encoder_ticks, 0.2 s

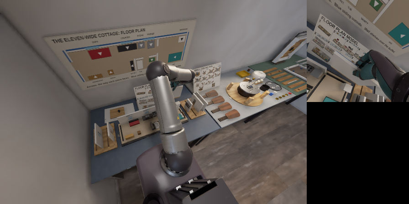R joints 5 55 -52 87 88 59 -89, 568 -275 306, -3 8 -100, 100 3 -3, 6, tips 15 35 126, 20 57 127, 3 55 125, -10 40 66, -21 39 60. Torso joints 882. Base. Camera 14 125 944, 58 -22 -78, -36 -93 0
2100,2670,1456,3042,3050,2722,1034,6,15,35,126,20,57,127,3,55,125,-10,40,66,-21,39,60,882,0,0,2048

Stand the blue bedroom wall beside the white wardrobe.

2151,2759,1512,3020,3138,2688,951,0,16,60,117,20,46,123,5,42,117,-10,40,66,-21,39,60,882,0,0,2048
